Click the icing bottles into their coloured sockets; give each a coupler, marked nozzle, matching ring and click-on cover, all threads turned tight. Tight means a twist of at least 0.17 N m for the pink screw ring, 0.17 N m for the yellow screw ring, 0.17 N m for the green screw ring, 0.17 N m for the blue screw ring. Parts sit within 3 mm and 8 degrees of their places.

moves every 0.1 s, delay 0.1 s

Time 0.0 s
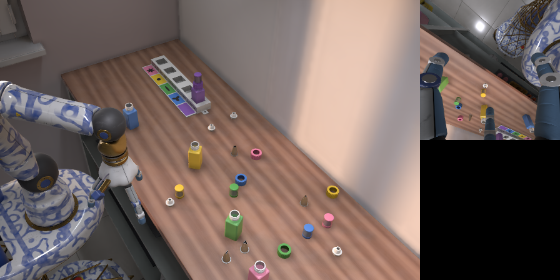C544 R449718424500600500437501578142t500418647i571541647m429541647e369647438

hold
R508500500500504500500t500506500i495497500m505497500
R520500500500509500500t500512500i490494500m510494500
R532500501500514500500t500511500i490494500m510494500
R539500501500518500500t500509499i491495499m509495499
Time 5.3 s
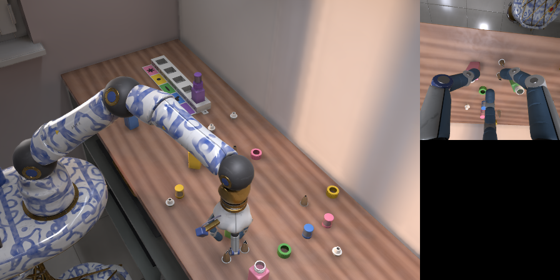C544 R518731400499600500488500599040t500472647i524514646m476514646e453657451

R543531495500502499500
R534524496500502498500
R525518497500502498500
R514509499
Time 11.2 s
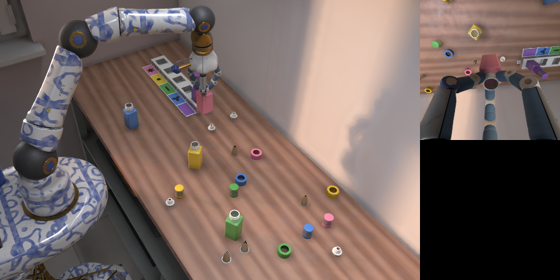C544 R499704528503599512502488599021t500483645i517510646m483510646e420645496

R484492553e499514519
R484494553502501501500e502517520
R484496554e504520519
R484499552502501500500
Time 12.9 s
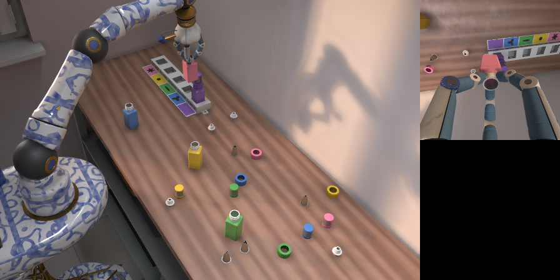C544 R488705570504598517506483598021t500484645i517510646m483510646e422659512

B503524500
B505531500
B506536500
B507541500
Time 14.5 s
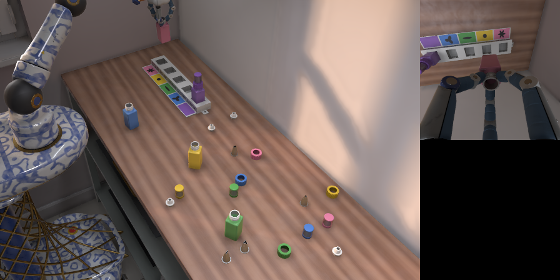C544 R458705641504598517506483598021t500483645i517510646m483510646e392659581

B506537500
B504531500
B503524500
B503517500
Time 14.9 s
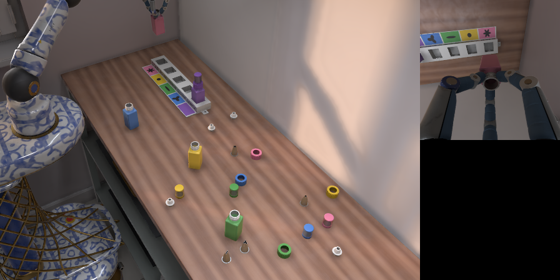C544 R452706656504598517506483598021t500483645i517510646m483510646e386659596

B502509500
hold
hold
hold
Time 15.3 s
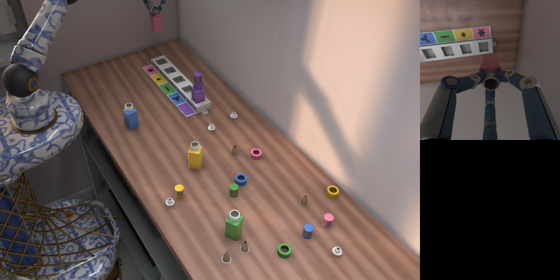C544 R450706660504598517506483598021t500483645i517510646m483510646e384659601

hold
hold
hold
R500511499
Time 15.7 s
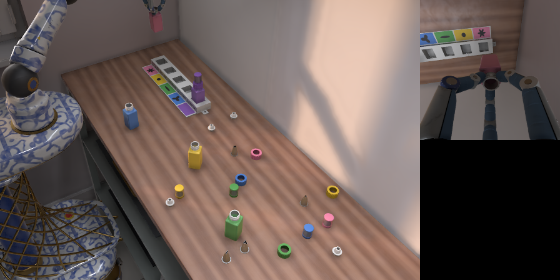C544 R450705660504598517506483598021t500483645i517510646m483510646e384659601

R500524499
R500540500
R501550499
R501556499
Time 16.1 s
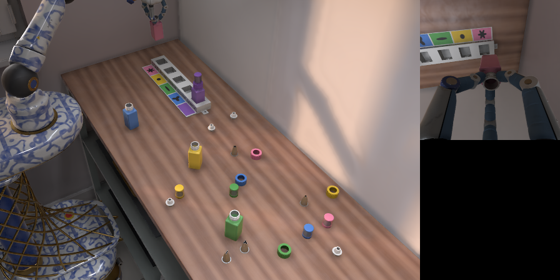C544 R450721660504598517506483598021t500483645i517510646m483510646e381660602

R501555498e495511511
R500544498
R500532499
R500516499
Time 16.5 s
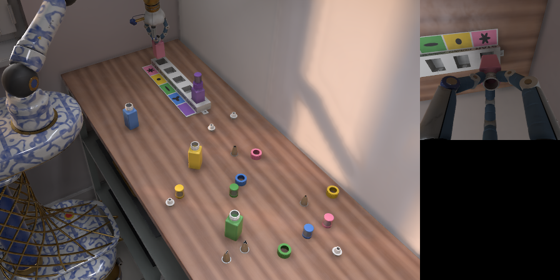C544 R450740659504598517506483598021t500483645i517510646m483510646e380664606

hold
hold
R500499500
R501500500m534484474
R503502500502498499500
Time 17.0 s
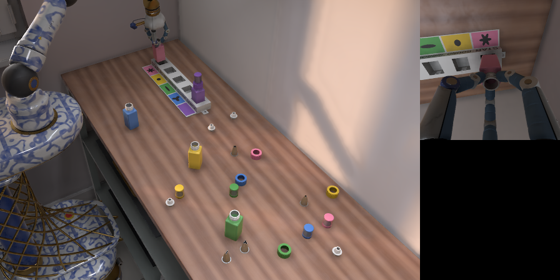C544 R450741659504598517506483598021t500483645i517510646m483510646e380664606

R505504499504497499500
R504505499503498499500
R502504500
R500504500
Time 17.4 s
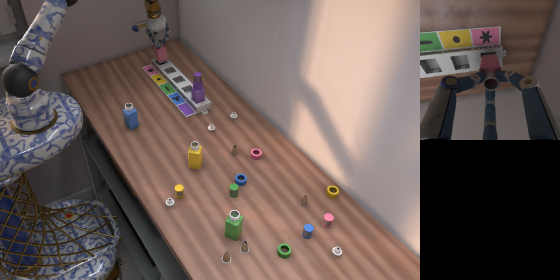C544 R452743659505598521503479598021t500483645i517510646m483510646e381664606

R500503499
R499502496
R498501494
R499502499497499501500
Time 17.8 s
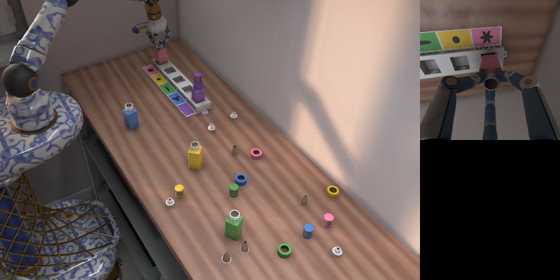C544 R452745658505598521502479598021t500483645i517510646m483510646e381664606

R501505505493499502500
R503508510490500502500
R503508510490500502500
R501505506
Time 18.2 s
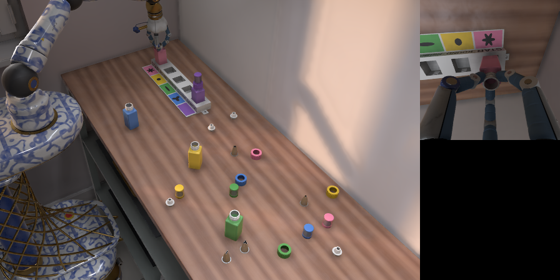C544 R452747660502599512502488599021t500483645i517510646m484510646e384669608

hold
R500499499500500500500
R500499500
hold
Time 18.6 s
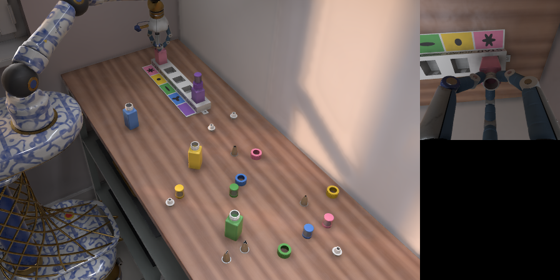C544 R453748661501600507502493600021t500483645i517510646m484510646e386674610

R500500500
R501503502498500500500
R501508504497500501500
R501513503
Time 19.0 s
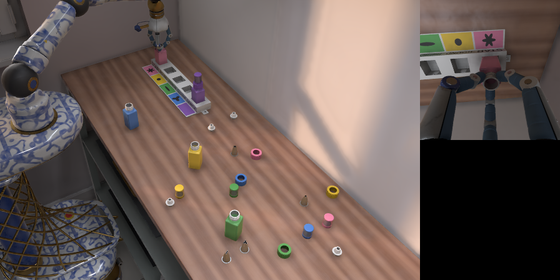C544 R453749662501600505502494600021t500483645i517510646m484510646e388678610

R500514501
R500509499
hold
hold
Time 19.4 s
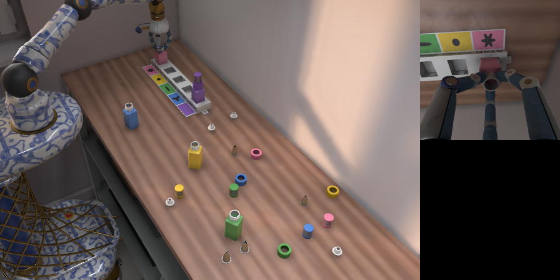C544 R453752662501600505502495600021t500484645i517510646m484510645e389679611

hold
R500510500499500500500t500524486i463482471m537482470
R500511500t500526484i461481467m539480467
R500511499t500529480i463478468m537478468
hold
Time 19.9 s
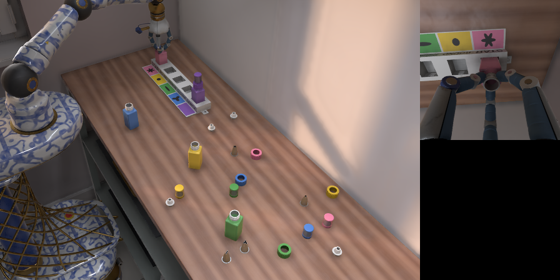C544 R453752662501600505502495600021t500484645i517510645m484510645e389679611

R500511500
Rt500528481
hold
R500513500
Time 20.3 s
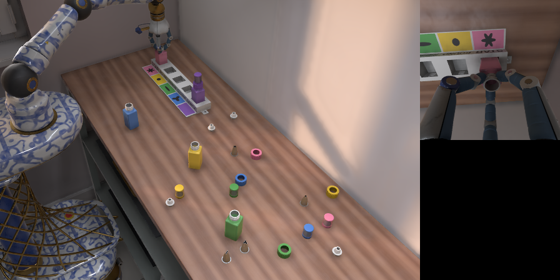C544 R453752662501600505502495600020t500485644i517510645m484511645e389679611

R500514500
hold
R500514500
hold
hold
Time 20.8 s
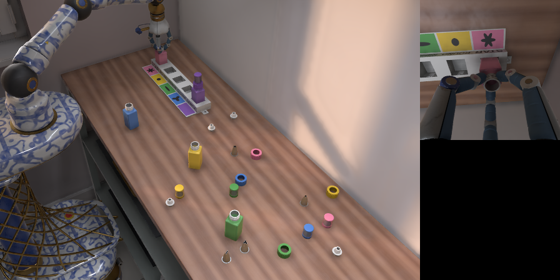C544 R453752663501600505502495600020t500485644i517510645m484511645e389679611

R500504499
R500496499
R501495499
hold
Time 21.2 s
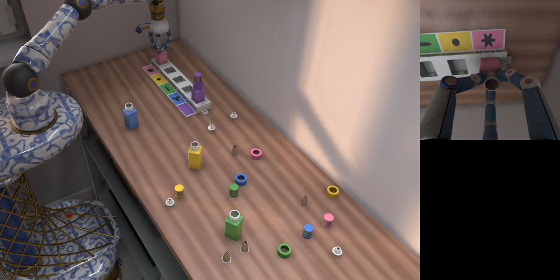C544 R453752663501600504502496600021t500485644i517510645m484510645e388679611

hold
R500498499t500522487i469483478m530482478
R500499499t500508497i488493495m511493495
Rt500499500i500500501m500500501
Rt500499500i501500500m499500500
Rt500499499i501500499m499500499
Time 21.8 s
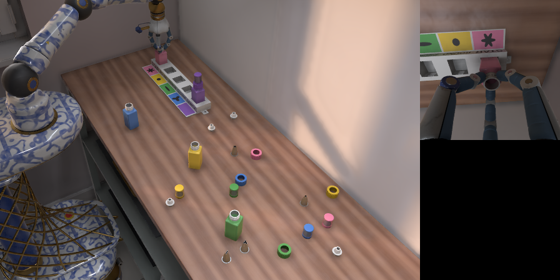C544 R453751663501600504502496600023t500483645i519511647m483511646e389679610

Rt500498499i501500499m499500499
Ri501500499m499501499
R500498499t500498500i501500499m499501499
R500489498m499500500
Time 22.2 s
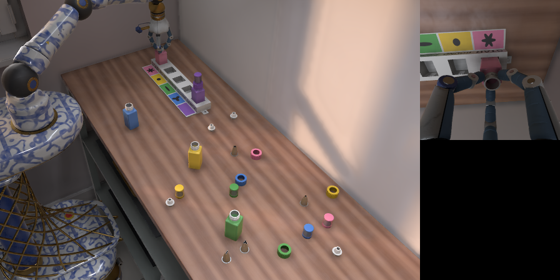C544 R453751662501600504502496600028t500481644i521512646m481512646e389679610

R499479494t500497500i502501499m498501500
R496473481500501500500t500495502i503502501m496501501e487475494
R493473467499501500500t500494502e479465491
R491478456499501500500t500495502m497501501e476460487
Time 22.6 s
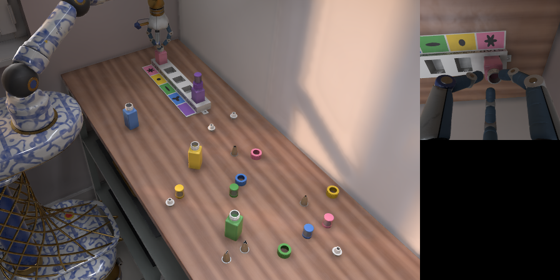C544 R452744659501600504503496600032t500478645i522513645m479513646e386673609

R490485450499501500500t500496501
R490491447
R489494447498501500500m499500500
R490496447
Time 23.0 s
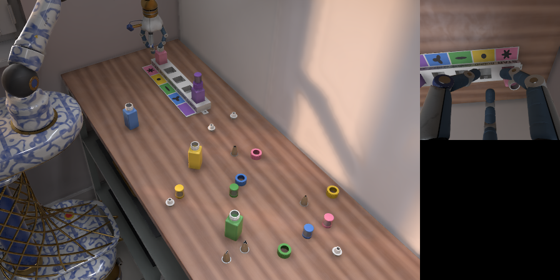C544 R447737637501600504504496600039t500472647i524514647m477514647e375653600

R489498447498501501500e486476478
R489499446e488478478
R489500446498501500500e490479477
R490499446498501500500e492480475
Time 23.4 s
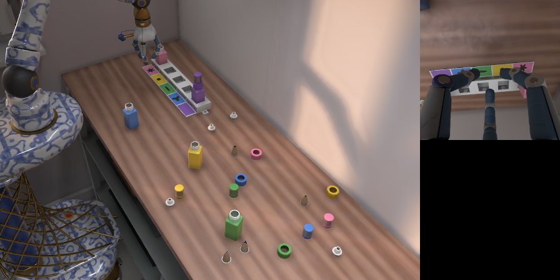C544 R443737617500600503505497600040t500472647i524514647m476514647e370645592

R490499447e493482474
R490500447499501500500e494483474
R490501447
R491502447498501500500
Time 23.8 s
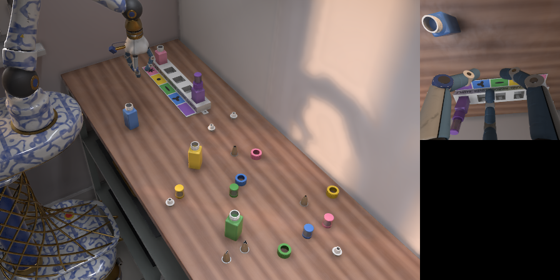C544 R438737595501600502507498600040t500472647i524514647m476514647e367636581

R491504447
R491508449498502501500
R491513453
R494516466
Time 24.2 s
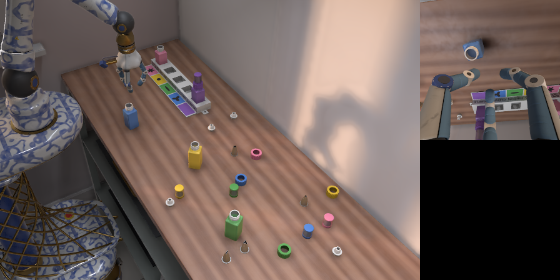C544 R433739573500600501508499600040t500472647i524514647m476514647e366631569

R496517480
R498511491
R500504497
hold
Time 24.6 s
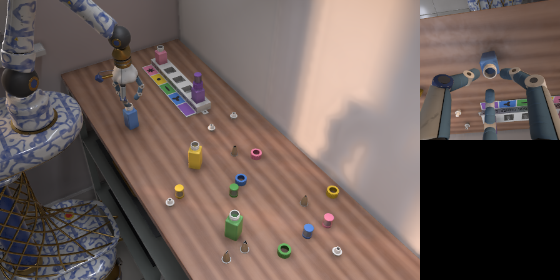C544 R431745563500600501509499600040t500472647i524514647m476514647e368631568

hold
hold
hold
R499510500
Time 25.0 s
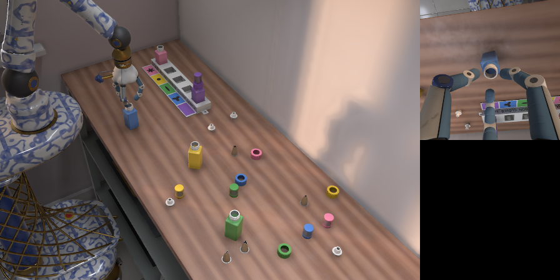C544 R431745563500600500509500600040t500472647i524514647m476514647e368631568

R498519500t500503500i498499500m502499500e509508514
R499520500499501500500t500505500i496498500m504498500e510508514
R500515500t500505500e508506509
R500508499t500505500i496498500m504498500e505503504
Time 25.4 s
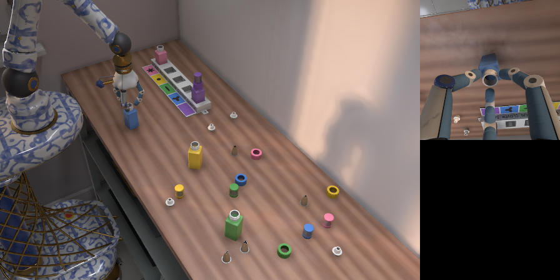C544 R430752563500600499509501600034t500475647i522513647m478513647e371634572

Rt500505500i496498500m504497500e501501501
Rt500505500i496498500m504497500
Rt500505500i495497500m504497500
R500500500t500505498i494496497m506497497
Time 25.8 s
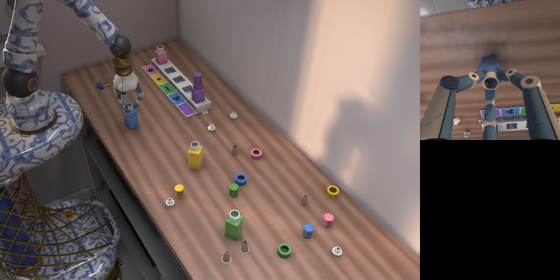C544 R430753563500600500510501600026t500481647i519511647m482511647e373634573

Rt500514492i481489489m519489489
Rt500524486i470483478m529483479
Rt500526484i468481475m532482476
hold
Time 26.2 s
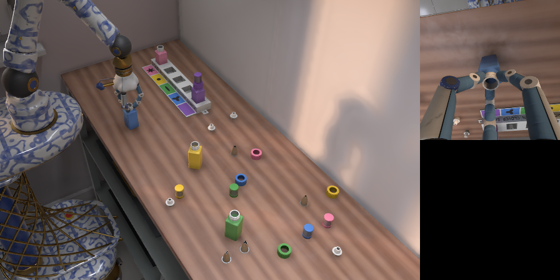C544 R430753563500600500510501600022t500482646i517511646m483509646e373634573

Ri469480477
R501498501
R503491504500500499500
R508483509500500498500
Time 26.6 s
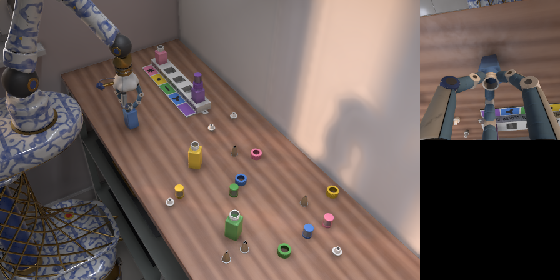C544 R431753563500600499510501600021t500483646i517511646m484509646e373634573

R518481519500501498500
R529482529500502497500
R534485536499502497500e506512524
R535486538499502496500e508515527
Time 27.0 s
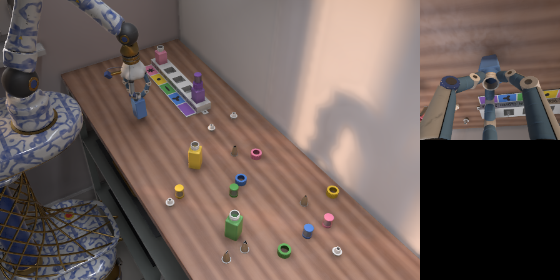C544 R440745572504600499512501599021t500483646i517511646m484509646e371635575

R535487538500501496500e511517525
R536488537500501496500
R536490537500502497500i470479476m531484477
R536491538500502496500
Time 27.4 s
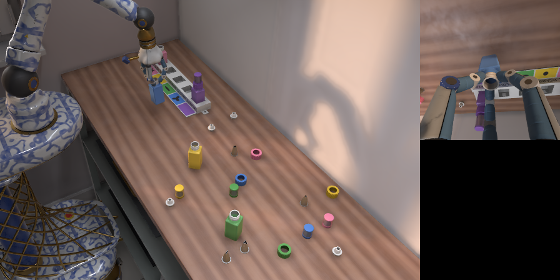C544 R455740588508600497514502599021t500483646i517511646m484509646e376642586

R536492538501501496500
R536493537501501496500e520526518
R536498536500502496500
R534503534500502496500
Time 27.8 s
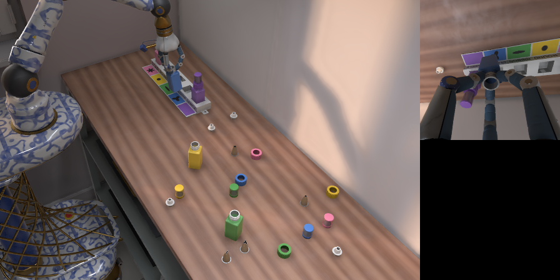C544 R471737603512599496516502599021t500483646i517510646m484509645e384652593

R525510525501502496500
R515513514501501497500
R506509506
R502503501
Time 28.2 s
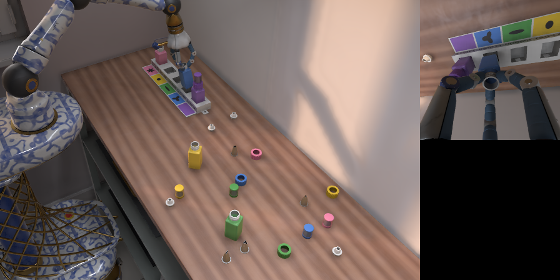C544 R480741612516599495518502598021t500483646i517510646m484509645e392662598

hold
hold
R500503500500501499500
R500507499499502499500
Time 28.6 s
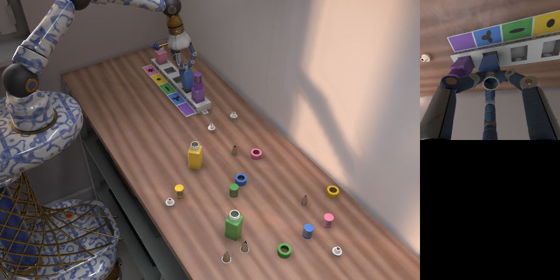C544 R481742612517599496518501598021t500483646i517510646m484509645e393663598

R500507499
R499505499500501500500
R496502500
R494501501
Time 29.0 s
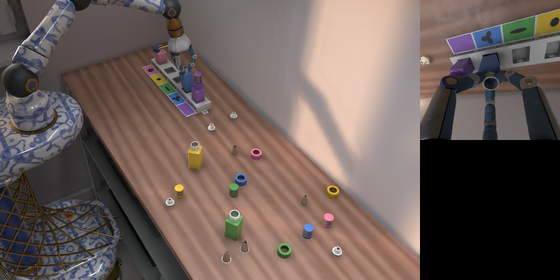C544 R480745612517598495520502598021t500483646i517510646m484509645e392664599

R499503501501500504500
R505505499501500508500
R510508497502500510500
R511507497502500509500m530484479
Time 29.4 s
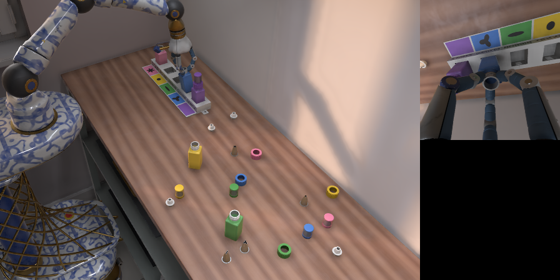C544 R481747612508600496520502598021t500483646i517510646m484509645e398667597

R507504498502500506500
hold
hold
hold
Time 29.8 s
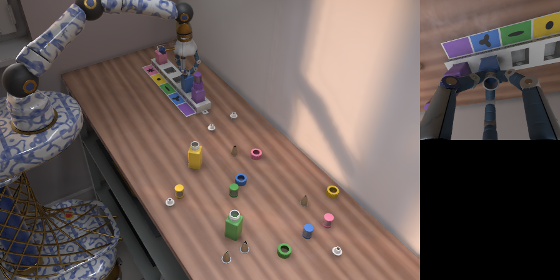C544 R483748612503600498520501598021t500483646i518510646m484510645e403671595

R502504499500500502500
R504509499501500503500
R504514499
R502514500
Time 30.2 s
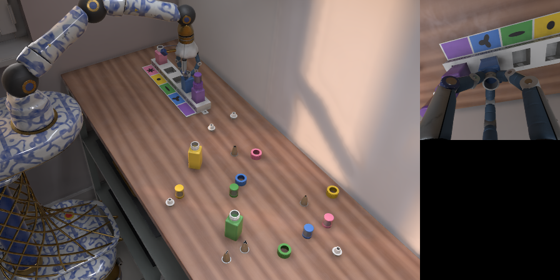C544 R484752611500600499520501598021t500483646i518510646m484510645e406674594

R499512500
R499515500
Ri468482477m530482478
R500514500
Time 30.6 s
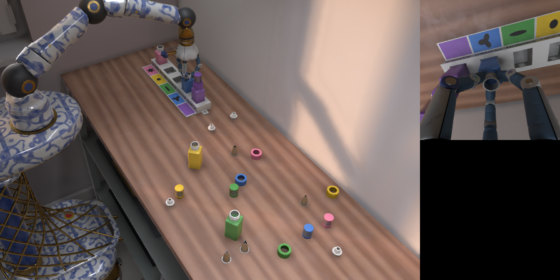C544 R484752611501600500520500598021t500483645i517510645m484510645e406674594

hold
hold
R500504500e499504504
R500496500
R499496501
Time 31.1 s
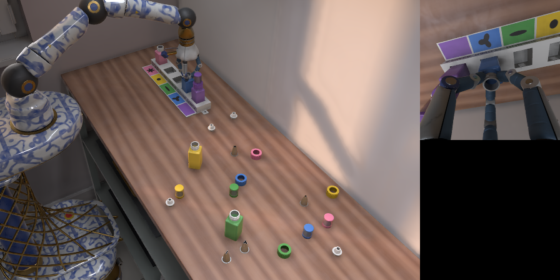C544 R484752611501600500520500598021t500483645i517511645m485510645e406674594

R499496500
hold
hold
R500499500t500513494i483490491m517490491
Rt500501500i499500500m501500500
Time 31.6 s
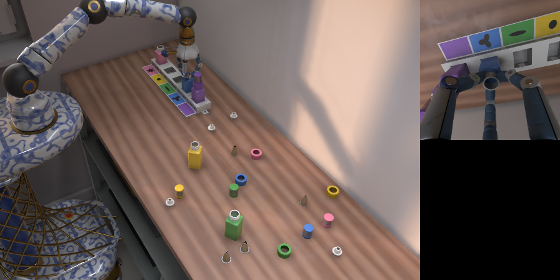C544 R484752611500600499520501598021t500483645i517511646m484510645e406674595

R499500500t500499500i501500500m499500500
Rt500499500i501501500m499501500
Rt500499499i501501499m499501499
R500500500t500498499i502501499m499501499
Rt500498499m498501499
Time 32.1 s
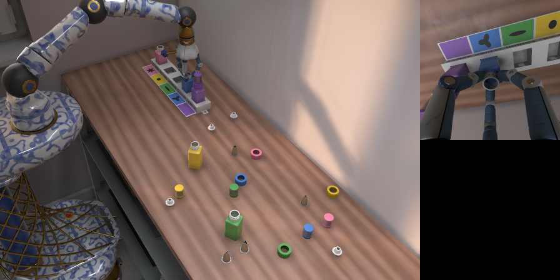C544 R484752611501600499520501598028t500480646i520512646m481511646e406674595

R500498500i501501500
R500488499t500498501i500500501m498501501
R500476497t500495501i503501501m496502501
R501463490t500494501i503501501
R503456480m497501501
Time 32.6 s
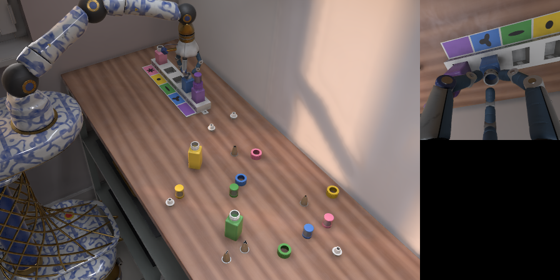C544 R484747611501600499520501598032t500477646i521513646m479513646e405672594

R505460467499501500500
R506471457
R507482449500501499500m499500500e500484484
R508490446
